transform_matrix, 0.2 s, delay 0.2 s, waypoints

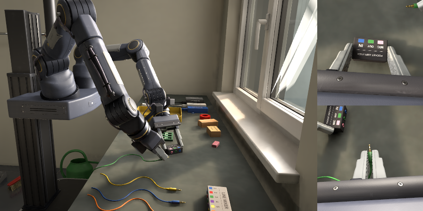R 524 -435 43, 50 41 -77, 63 -78 0, 7. L 556 -304 22, 34 -62 -71, -88 -48 0, 60. Camera 556 -1163 391, -6 97 -24, 100 7 2
right matrix: 0.595 0.631 0.497 0.524 0.482 -0.776 0.407 -0.435 0.643 -0.002 -0.766 0.043; gripper: 0.007
left matrix: 0.336 -0.879 0.337 0.556 -0.623 -0.476 -0.620 -0.304 0.706 -0.002 -0.708 0.022; gripper: 0.060

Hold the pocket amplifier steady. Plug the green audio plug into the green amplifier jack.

right matrix: 0.442 0.820 0.364 0.533 0.627 -0.572 0.529 -0.419 0.642 -0.005 -0.767 0.043; gripper: 0.000
left matrix: 0.180 -0.968 0.174 0.545 -0.688 -0.250 -0.682 -0.297 0.703 0.003 -0.711 0.021; gripper: 0.050
